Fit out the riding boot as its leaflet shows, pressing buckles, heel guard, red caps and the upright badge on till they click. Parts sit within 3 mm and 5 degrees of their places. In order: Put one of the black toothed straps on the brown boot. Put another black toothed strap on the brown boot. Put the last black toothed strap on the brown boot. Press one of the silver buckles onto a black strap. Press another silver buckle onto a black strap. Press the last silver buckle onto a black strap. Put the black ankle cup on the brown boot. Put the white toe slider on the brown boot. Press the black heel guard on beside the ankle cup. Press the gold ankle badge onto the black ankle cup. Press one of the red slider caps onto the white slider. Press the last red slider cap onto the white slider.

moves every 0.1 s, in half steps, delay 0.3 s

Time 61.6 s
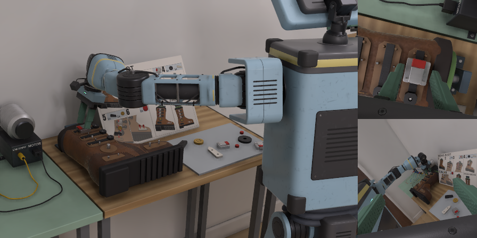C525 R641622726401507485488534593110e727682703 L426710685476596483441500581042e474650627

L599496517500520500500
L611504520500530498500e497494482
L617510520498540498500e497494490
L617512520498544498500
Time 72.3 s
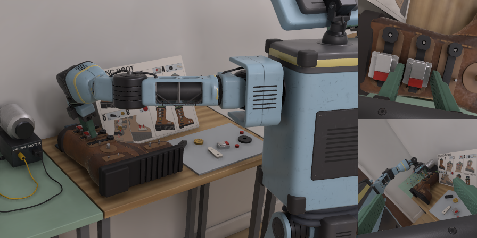C525 R641622725401507485488534593110e727682704 L433712675524596517559500419042e473646612

L547482516500500502500
L571490524500502502512
L592500531500504500500
L606508534500506498500
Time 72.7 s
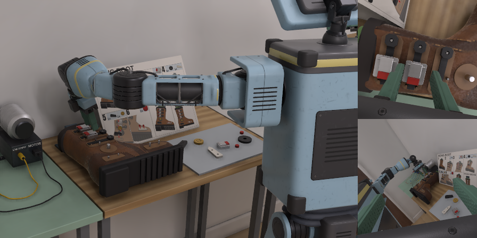C525 R641622726401507485488534593110e727682704 L436706676524596517559500419042e473644610

L610516536500508500500
L608518536500508500500
L608520536500508498500
L608522536500510498500
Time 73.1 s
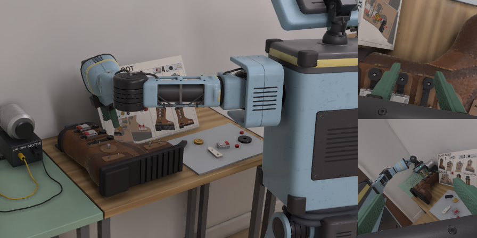C525 R641622726401507485488534593110e727682704 L458706683524596516556500417054e473644605

L608524536500510500500
L608526536500508500500e498504540
L608526536502508500500e499504548
L606524536502508500500
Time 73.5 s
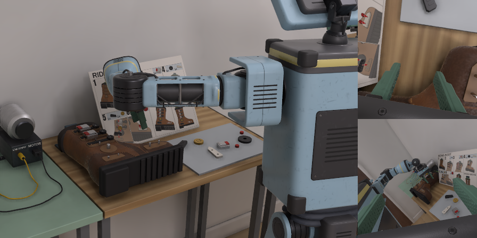C525 R641622726401507485488534593110e727682704 L478710690525596514551500414054e473645608

L606530534500508500500
L606526536500508500500
L608528536500510500500
L606528536500510500500e518516583
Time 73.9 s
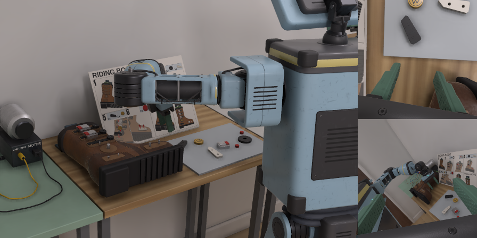C525 R641622726401507485488534593110e727682704 L502716698526596513546500411054e473647618

L606530536500508500500e525516587
L604530537502508500500e531520586
L594532531500508498500
L577526526500506500500
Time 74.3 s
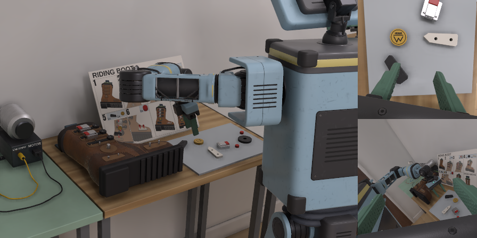C525 R641622726401507485488534593110e727682704 L528722708526596511539500408054e477651640

L557522519502504500500
L537520512
L518512507
hold
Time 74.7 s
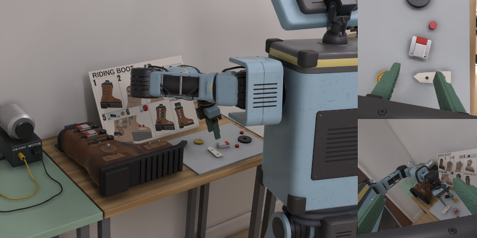C525 R641622726401507485488534593110e727682704 L545728714527596509535499406054e482655653

hold
hold
L504518502
L508536506
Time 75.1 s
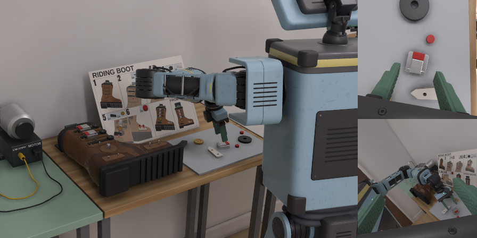C525 R641622726401507485488534593110e727682704 L550731715527596510534500406054e485658657

L510540505
L508532506
L506522502
L504512500
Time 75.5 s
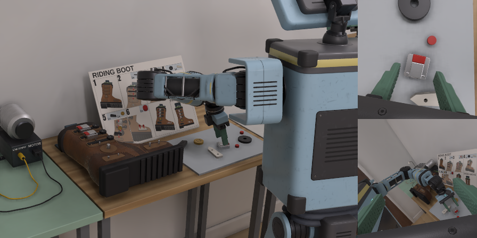C525 R641622726401507485488534593110e727682704 L552737716528596510534500406054e487661658

L502506500
hold
hold
L500500500500500500475
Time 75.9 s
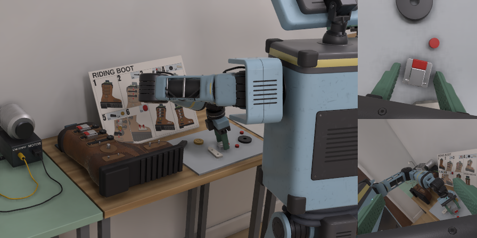C525 R641622726401507485488534593110e727682704 L553740716528596510534500406054e488662659

hold
hold
hold
hold
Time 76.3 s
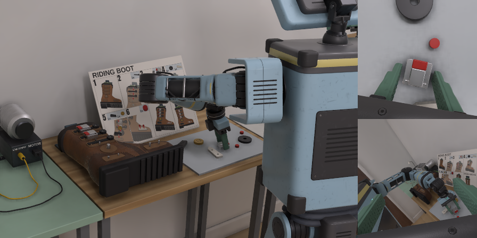C525 R641622726401507485488534593110e727682704 L553740717527596510534500406042e488663659

hold
L500482500
L496466498500498500500
L475454489500492500500
L453450476500482500500e465464454
L432452470500462500500
